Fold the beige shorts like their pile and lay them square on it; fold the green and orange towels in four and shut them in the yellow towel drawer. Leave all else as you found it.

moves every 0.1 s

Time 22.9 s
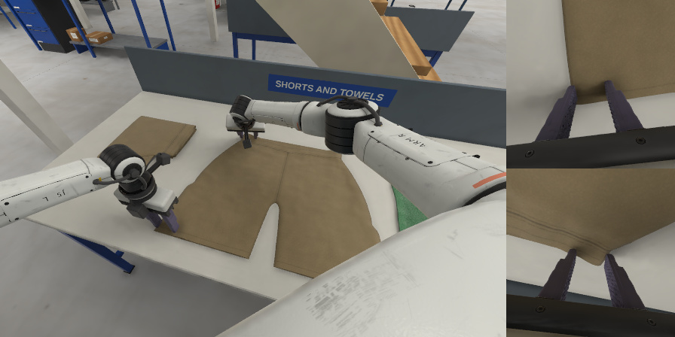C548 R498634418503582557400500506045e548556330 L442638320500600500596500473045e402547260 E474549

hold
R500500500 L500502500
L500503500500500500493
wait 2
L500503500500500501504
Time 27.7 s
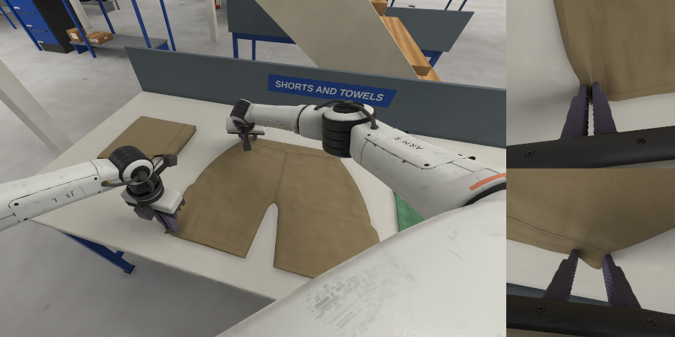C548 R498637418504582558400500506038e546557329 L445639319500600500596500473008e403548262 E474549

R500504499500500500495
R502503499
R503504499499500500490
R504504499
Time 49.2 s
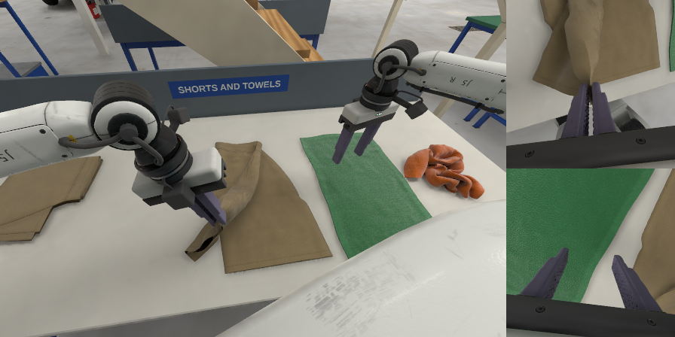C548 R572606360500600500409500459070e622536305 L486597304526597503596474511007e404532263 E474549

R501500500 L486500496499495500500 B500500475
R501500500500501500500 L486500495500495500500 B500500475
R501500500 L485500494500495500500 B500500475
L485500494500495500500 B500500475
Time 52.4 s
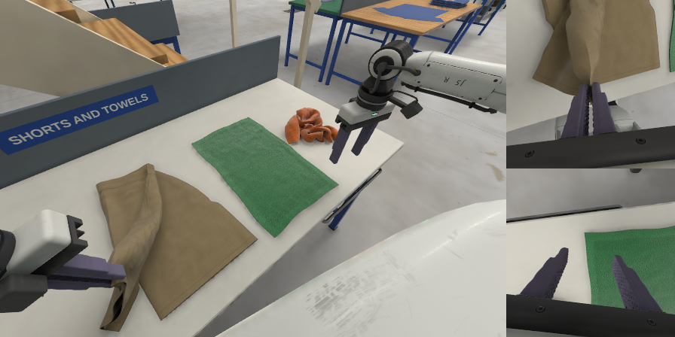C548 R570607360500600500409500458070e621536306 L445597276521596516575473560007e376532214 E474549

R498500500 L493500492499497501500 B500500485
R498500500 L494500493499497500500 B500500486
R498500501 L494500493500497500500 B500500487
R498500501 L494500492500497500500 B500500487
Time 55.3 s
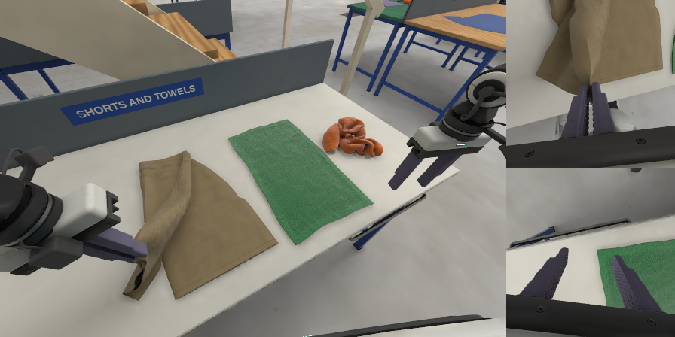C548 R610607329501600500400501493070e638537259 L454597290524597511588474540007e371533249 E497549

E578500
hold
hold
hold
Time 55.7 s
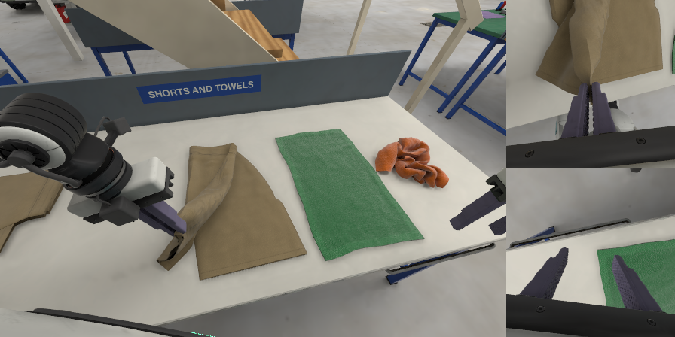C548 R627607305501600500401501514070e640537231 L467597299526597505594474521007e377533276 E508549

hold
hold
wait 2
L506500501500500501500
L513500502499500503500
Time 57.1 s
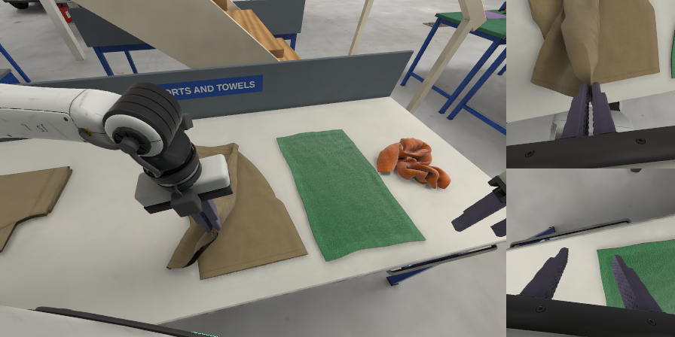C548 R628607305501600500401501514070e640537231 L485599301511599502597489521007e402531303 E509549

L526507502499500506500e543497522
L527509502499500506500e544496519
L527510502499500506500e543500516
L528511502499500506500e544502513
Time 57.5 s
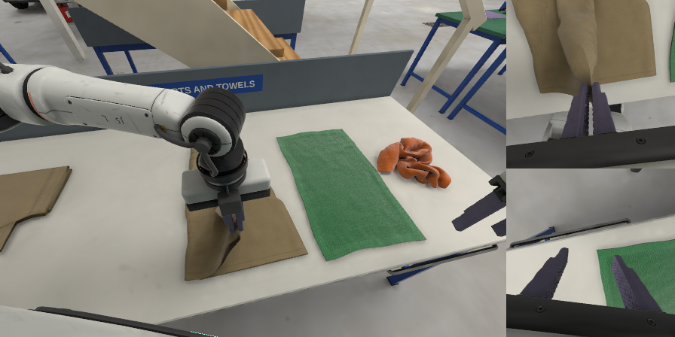C549 R628607305501600500401501514070e640537231 L496602302501600500598499521007e421531312 E509549

L528513501499500506500e546503510
L528515500499500506500e544506507
L527515501499500505500e541508504
L525517500499500505500
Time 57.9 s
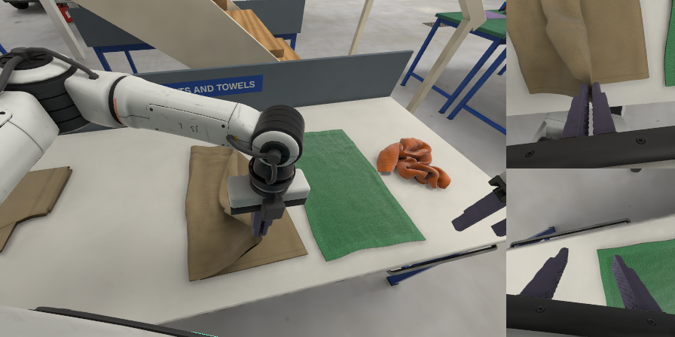C548 R628606305501600500401501514070e640537231 L508609303492600498597508521007e440533315 E509549

L524518500499500505500
L522518500500500506500
L520519500500500505500
L518520500499500505500
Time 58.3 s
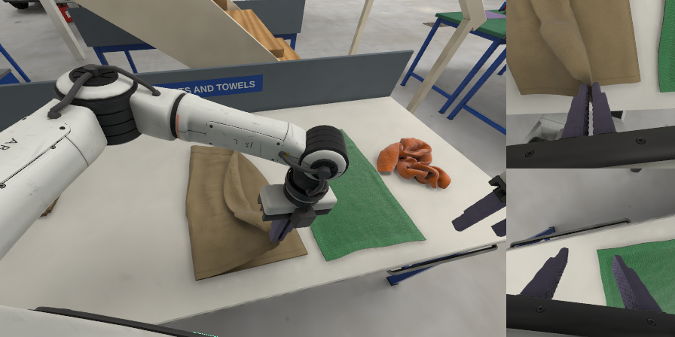C548 R628606305501600500401501514070e640537231 L518616303483598496596518521006e456537314 E509549

L514520499499500505500
L512518499499501505500
L509518500500501504500
L507518500500500504500
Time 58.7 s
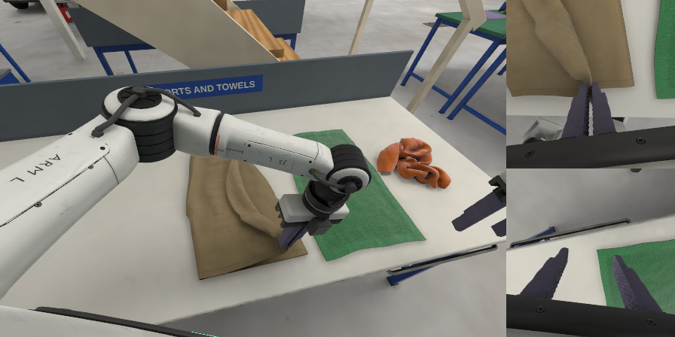C548 R628606305501600500401501514070e640537231 L523625303475597495595526520006e467542311 E509549

L505518500499500504500
L505516500499500504500
L504516500500500504500
L503515500500500503500
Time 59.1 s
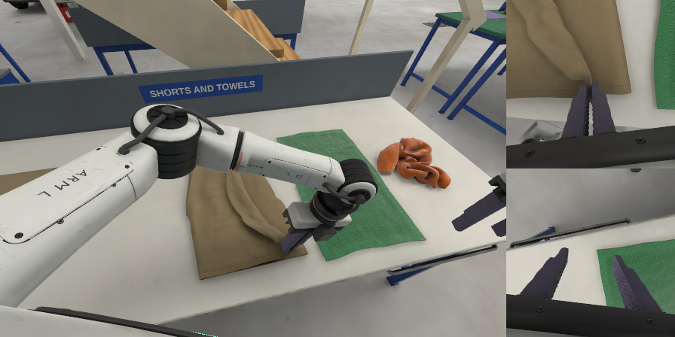C548 R628606305501600500401501514070e640537231 L526632303468595493593532520006e475547308 E509549

L501509500500500502500
L500503500
hold
hold
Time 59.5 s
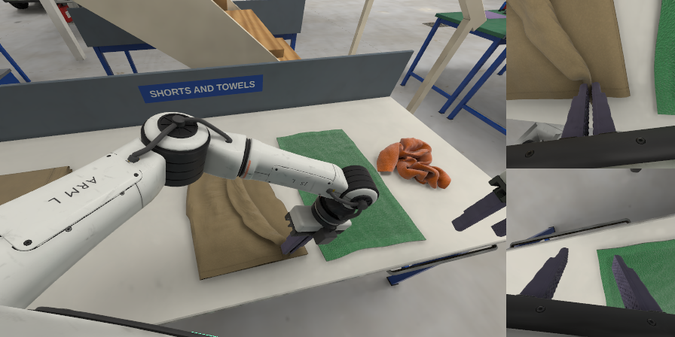C548 R628606305501600500401501514070e640537231 L526635303467594493592534520006e477549307 E509549

L503499501500500497505
L505498501501500495524
L507498501501500493500
L508498502502500491540
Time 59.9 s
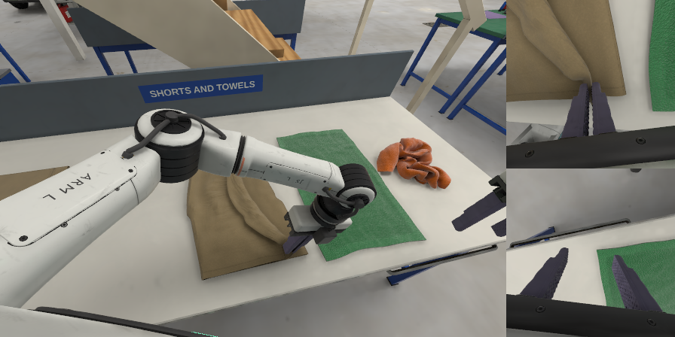C548 R628606305501600500401501514070e640537231 L528634303473596494594528520006e474548308 E509549

L509498503502500490540
L509497502502500490533
L507497501502500492500
L505498501501500494500
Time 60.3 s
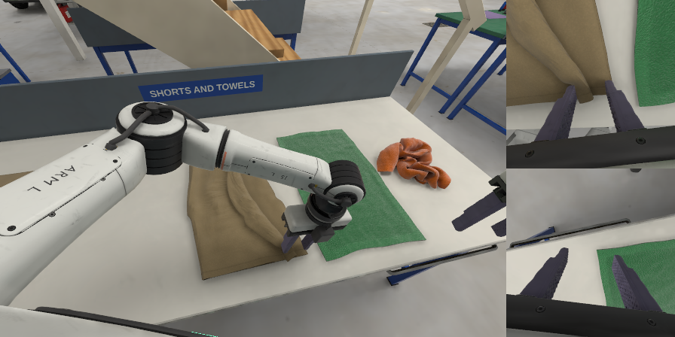C548 R628606305501600500401501514070e640537231 L531633304487599498597514521046e468547310 E509549

L503500500500500496500
L501500500
hold
hold
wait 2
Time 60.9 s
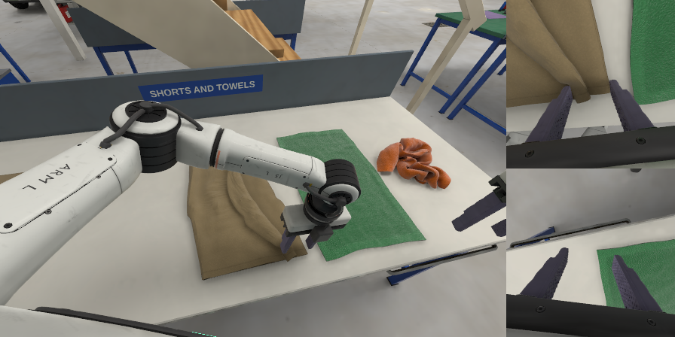C548 R628606305501600500401501514070e640537231 L532633304490599498597510521060e466547311 E509549

L500493501500503498503
L499485503501506496507
L498481504501507496500
L498482504500508496511
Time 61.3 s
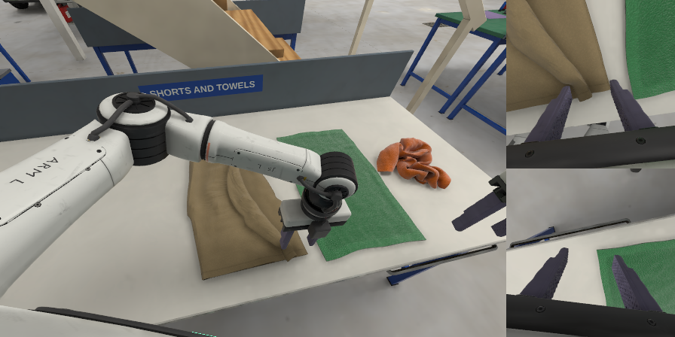C548 R628606305501600500401501514070e640537231 L532628305494600499599506514067e462544312 E509549

L497487504500509495500
L496491505500510496506
L493496507500512498500
L491499509500513499506
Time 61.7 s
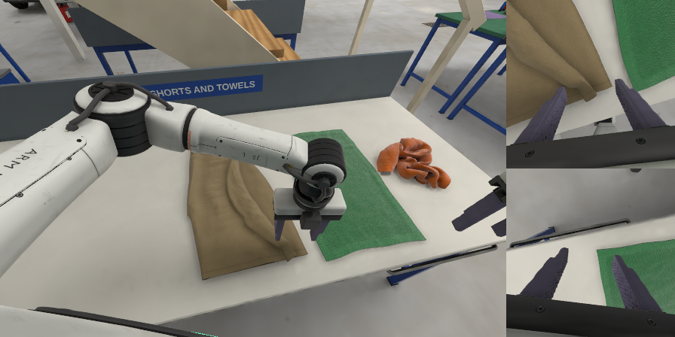C548 R628606305501600500401501514070e640537231 L530623307500600500600500498077e456541314 E509549

L488501511500514500500
L485501513500515500508
L482500515500516500500
L479500517500516500507
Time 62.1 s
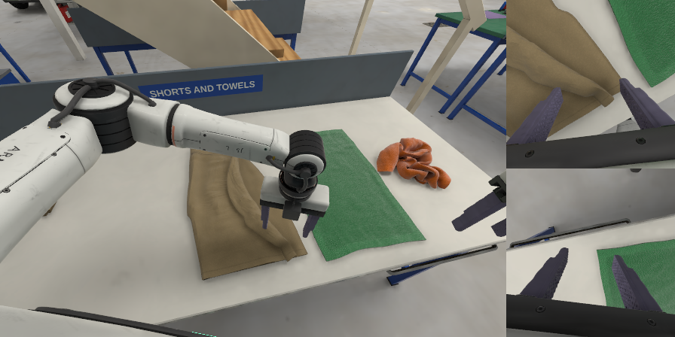C548 R628606305501600500401501514070e640537231 L523624313500600500597500475091e449541315 E509549

L477501519500517500500
L475501521500518500508
L472500521500518500500
L471500521500517500507
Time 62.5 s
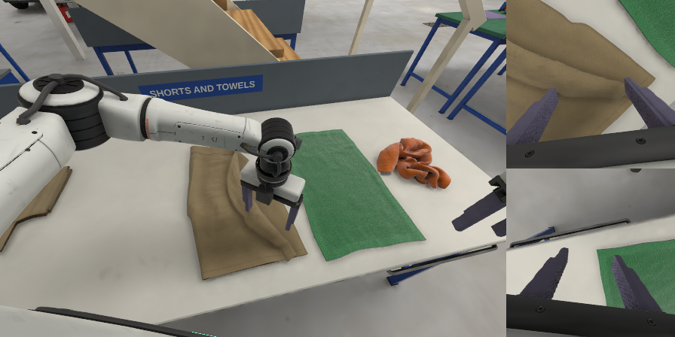C548 R628606305500600500401500514070e640537231 L512624321501600500587499451106e439540315 E509549

L471501520500517500500
L472502520500517501506
L473501518500516501500
L474501516500516500506
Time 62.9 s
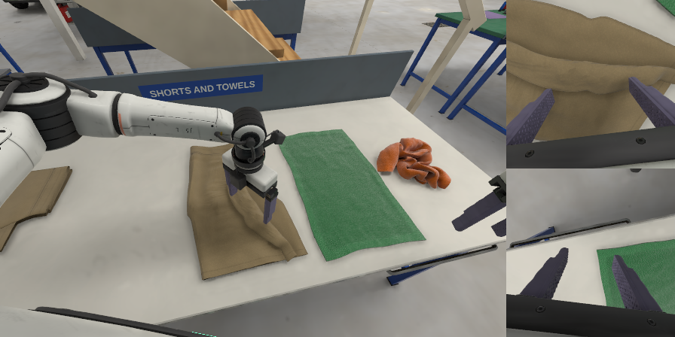C548 R628606305501600500401500514070e640537231 L500624330500600500572500431119e429539314 E509549

L476501514500515500500
L478502511501513500503
L480502509501512500500
L482504507500511500500
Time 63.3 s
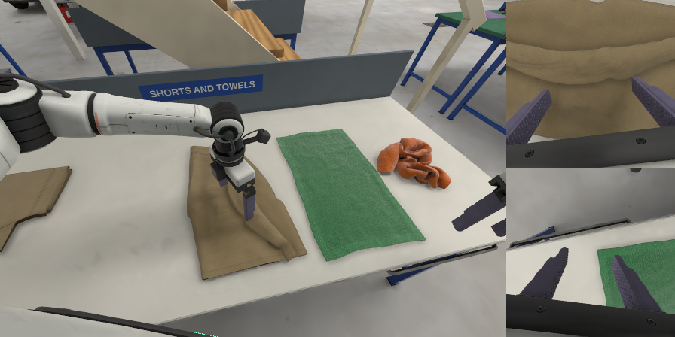C548 R628606305501600500401501514070e640537231 L490625335501600500556500417128e421539311 E509549

L483510506500509501500
L483516504500507501500
L483520502500507500500e490504496
L484520501500506500500
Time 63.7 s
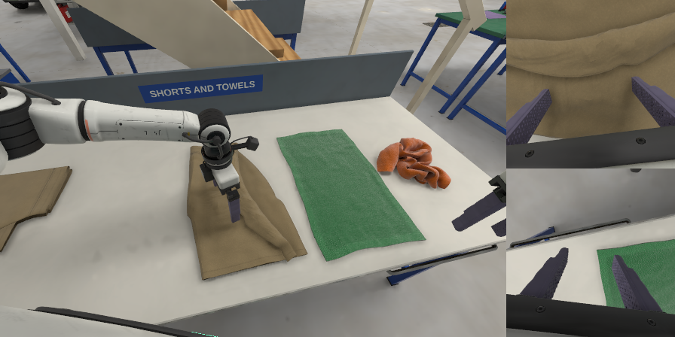C548 R628606305501600500401501514070e640537231 L482631336500600500545500411128e416540310 E509549

L491513501
L497505501500501500500
hold
hold
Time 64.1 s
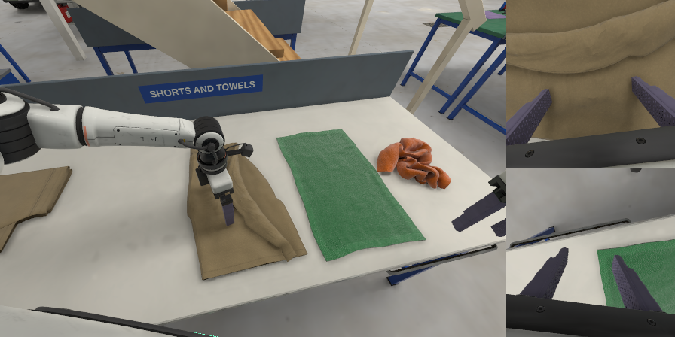C548 R628607305501600500401501514070e640537231 L480635337500600500542500409128e415542309 E509549

L503503500
L506506501
L507506502
L508504503
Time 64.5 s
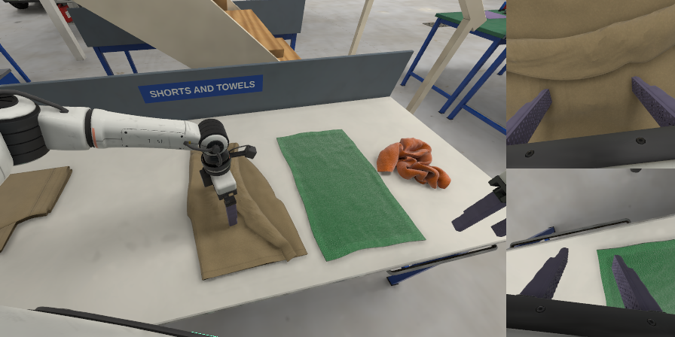C548 R628607305501600500401501514070e640537231 L482637337500600500542500409128e417543310 E509549

L510502503
L511500503
L513500504
L514500504
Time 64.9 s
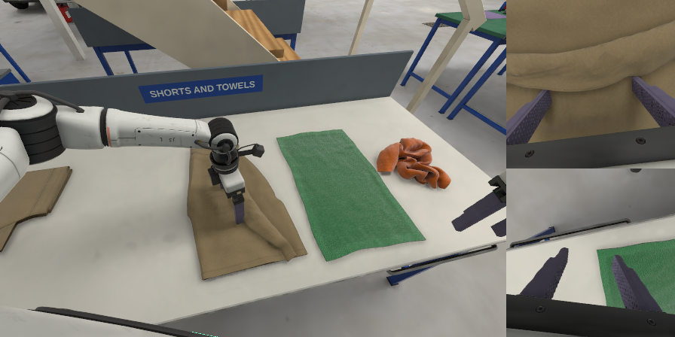C548 R628606305501600500401501514070e640537231 L488637339500600500542500409128e422544311 E509549

L516500505
L517500505
L518500505
L518499506
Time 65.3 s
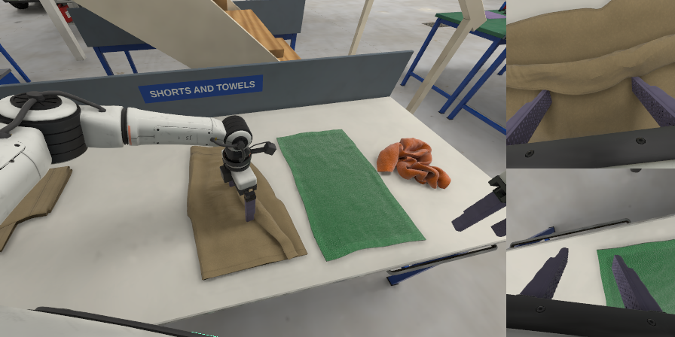C548 R628606305501600500401501514070e640537231 L495637341500600500542500409128e429545313 E509549

L518499506
L518500505
L517500505
L517499505
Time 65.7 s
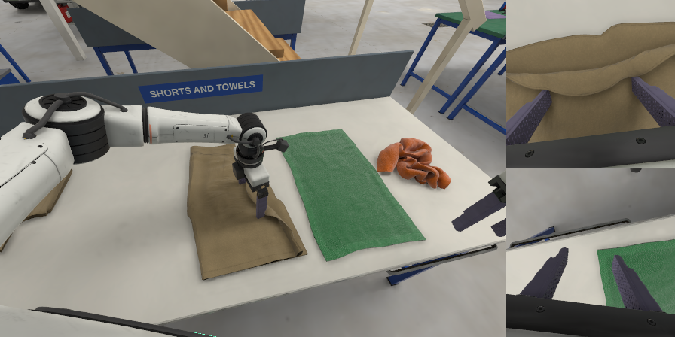C548 R628606305501600500401501514070e640537231 L503637344500600500542500409128e437546314 E509549

L516499505
L515500504
L514500503
L513499503
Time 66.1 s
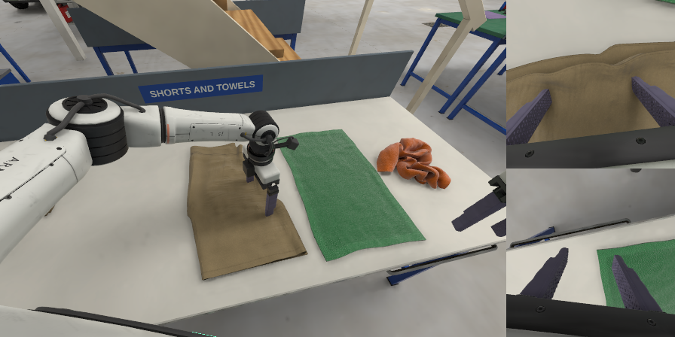C548 R628606305501600500401501514070e640537231 L509637345500600500542500409128e444547314 E509549

L511499503
L510500504
L509500503
L509499502
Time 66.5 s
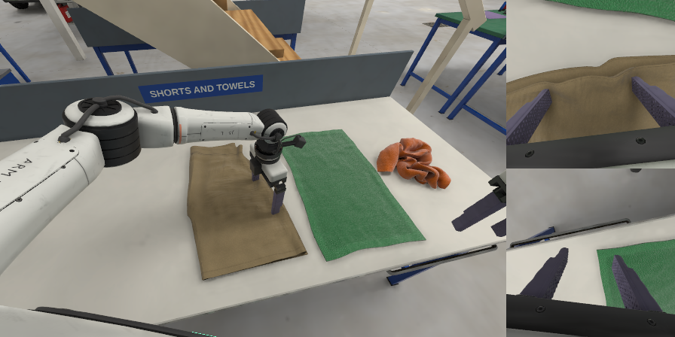C548 R628606305501600500401501514070e640537231 L513636347500600500542500409128e449547314 E509549

L505499502
hold
hold
hold
L507500502
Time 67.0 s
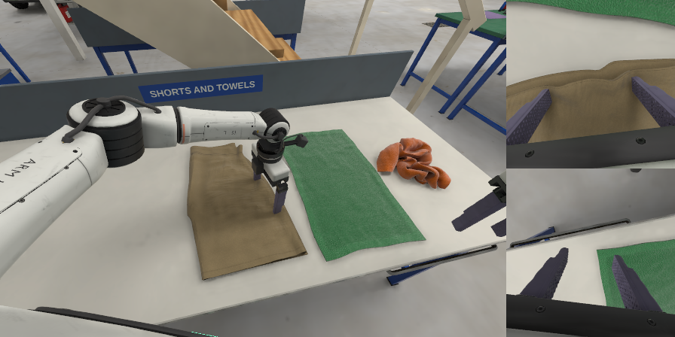C548 R628606305501600500401501514070e640537231 L514636347500600500542500409128e450547314 E509549

L514499504
L514497503
L510493502
L506486502
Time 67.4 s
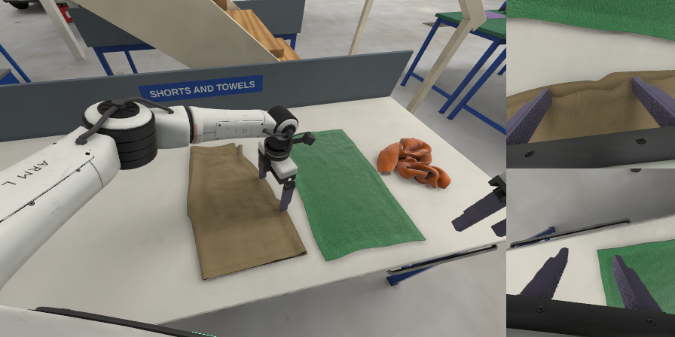C548 R628607305501600500401501514070e640537231 L519635348500600500542500409128e456547313 E509549

L503483502
L501488501
hold
hold
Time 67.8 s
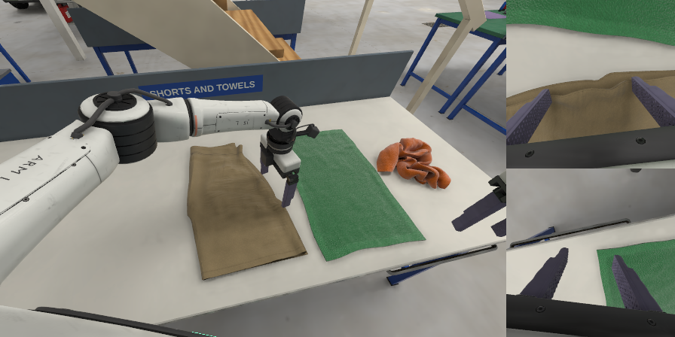C548 R628606305501600500401501514070e640537231 L520630349500600500542500409128e456545314 E509549

hold
R490500506500504500500 L493497498500501501500
R480501511500507500500 L486494496
R474501514500509500500 L482493496499502501500
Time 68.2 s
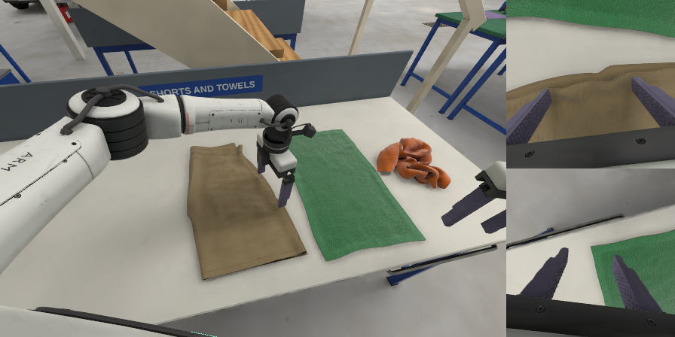C548 R622607308501600500402501521070e640538234 L516628348499600500541500409128e453544314 E509549

R473501514500510500500 L481493496499502502500
R471502515500510500500 L480492495499502502500
R469502516500511500500 L479493495499502502500
R466502517500512500500 L478493495499502503500
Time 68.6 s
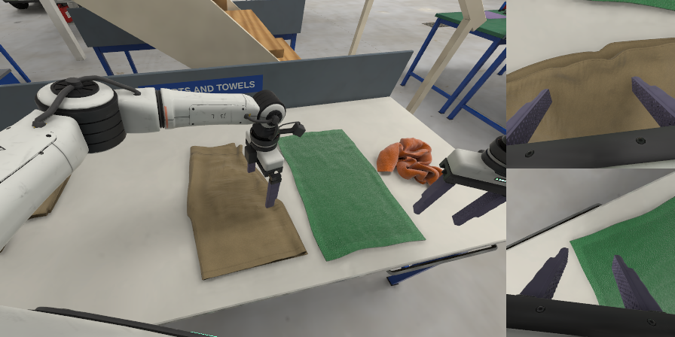C548 R609607314501600500407501537070e637540244 L507625346496600499538501408128e445541315 E509549

R464503518500513500500 L477493494498503503500
R461505518500514501500 L475493493498503503500
R458505519501514501500e485504531 L473494493499503503500
R456506520501515500500e482503533 L472495493499503503500
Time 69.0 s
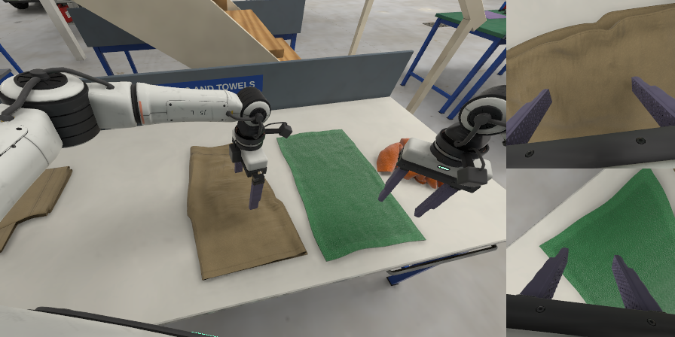C548 R591610322500600500417500555070e632542257 L496622343492600498534501406128e436538315 E509549

R454506520500517500500 L472495494498503503500
R452507520500517501500 L472497494498503504500
R451508519500517502500 L472498493498503504488
R449509518498516505500 L473500493499503503500
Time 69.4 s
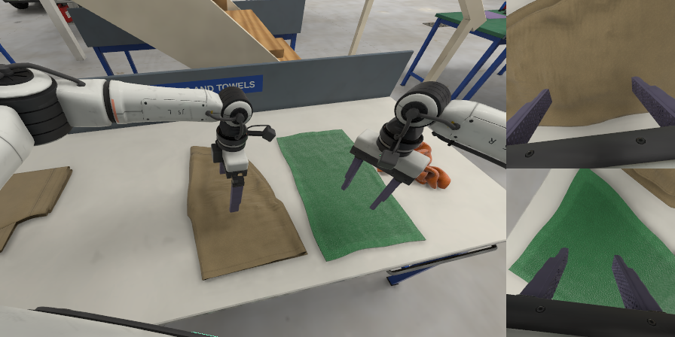C548 R570613330499600499434500575070e621545272 L484621340487599496529500404128e427536313 E509549

R448509517496514509500 L474501494499503503477
R448510515496512510500 L475503495499502503500
R450511514496512510497 L476503495499502503468
R451511513496512510500 L477504495499502502500
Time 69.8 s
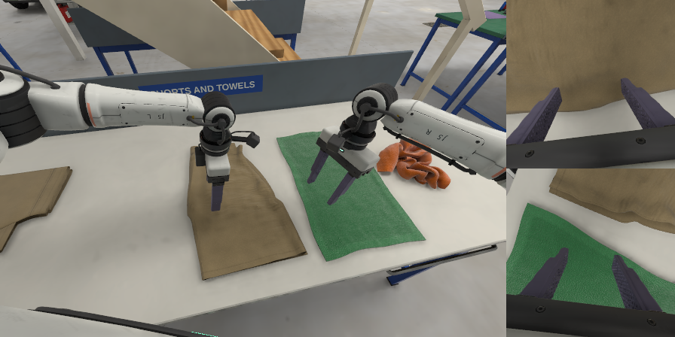C548 R548617337484598493450498586070e608550282 L473622337483598496526500403095e420536311 E509549

R453512512496511510500 L478505495499502502491e488497496
R456512511496510509500 L480507496499502502500
R459512510497510509500 L483507496500501502492
R462511509497509508500 L484507496500501502500
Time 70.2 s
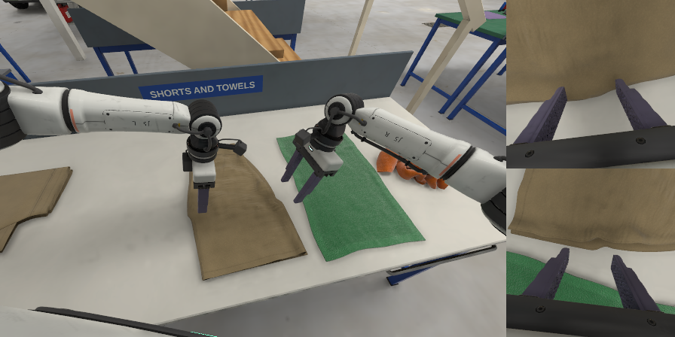C548 R529623341469595490464498593067e596556287 L465625335480598495524500403078e414536309 E509549

R465510508497508507500 L486506497499501502494
R468510507498508506500 L487507498499501502500
R470510506498507506500 L488507498500501502494
R472509506498507506500 L489507497500501501500
